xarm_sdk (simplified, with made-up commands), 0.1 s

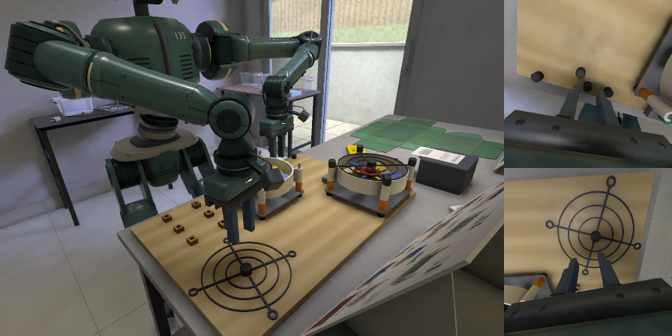R 570 -75 85, 1 0 -100, 26 -97 0, 34. L 307 249 60, 0 0 -100, 17 -99 0, 30. Base. Camera 912 -298 394, -73 54 -42, 61 79 -4
right.set_servo_cartesian([569.7, -75.3, 84.7, -180.0, -0.4, 15.0])
right.set_gripper_position(259)
left.set_servo_cartesian([306.9, 249.1, 60.3, -179.9, -0.2, 9.8])
left.set_gripper_position(229)
base.move(0.0, 0.0, 0.0)

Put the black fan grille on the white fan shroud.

right.set_servo_cartesian([594.0, -87.5, 67.8, -180.0, -0.2, 19.3])
left.set_servo_cartesian([307.1, 249.0, 60.2, -180.0, -0.2, 9.8])
base.move(-0.1, 0.0, 0.0)
